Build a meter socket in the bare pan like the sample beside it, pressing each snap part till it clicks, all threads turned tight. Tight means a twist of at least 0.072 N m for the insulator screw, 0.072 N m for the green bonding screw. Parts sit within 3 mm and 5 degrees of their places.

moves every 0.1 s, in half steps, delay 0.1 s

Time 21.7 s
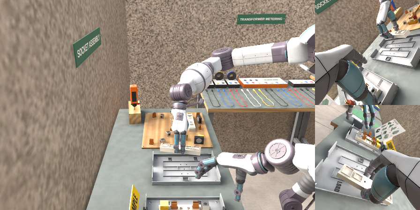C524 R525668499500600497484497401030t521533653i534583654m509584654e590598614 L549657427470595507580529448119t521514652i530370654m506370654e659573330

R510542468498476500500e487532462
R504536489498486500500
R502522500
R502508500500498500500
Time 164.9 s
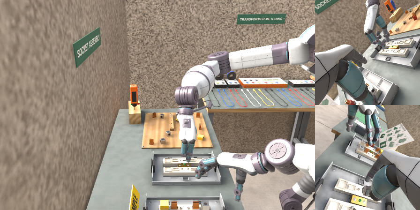C524 R529662477500600501482501402005t521540653i524576655m509555592e583597601 L549657427470595507580529448119t521514652i530370654m506370654e659573330

hold
Rt501498501i500503501
Rt500487503i498516503
Rt500469503i498535502
Rt500456500i498545498
Rt501458496i500537495
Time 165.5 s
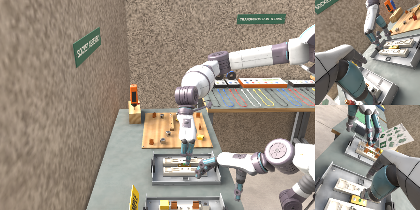C524 R529662477500600501482501402048t521513656i521609658m509555592e583597601 L549657427470595507580529448119t521514652i530370654m506370654e659573330

Ri500521495
Rt500488497
hold
hold
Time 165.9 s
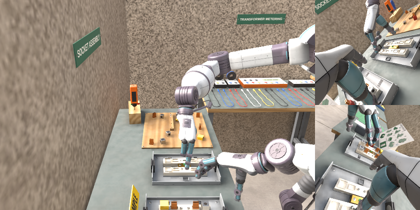C524 R529662477500600501482501402084t522487652i522628653m509555592e583597601 L549657427470595507580529448119t521514652i530370654m506370654e659573330

R504490513502504512500t500503501i500496501
R511482526502508524500t500506501i500493501
R515482538503510530500t500509501i500491501
R520494543503510530500t500511500i500492499
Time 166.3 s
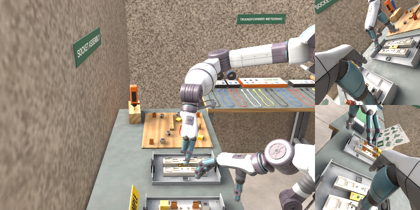C524 R530659481487599503478500402073t522493653i522617656m509555592e586594608 L549657427470595507580529448119t521514652i530370654m506370654e659573330

R518500545501510530500t500511500i500496498e531496557
R516502544501510530500t500511500
R515502540501508528500t500511500i500497499
R515500536502508524500t500510499i500493500
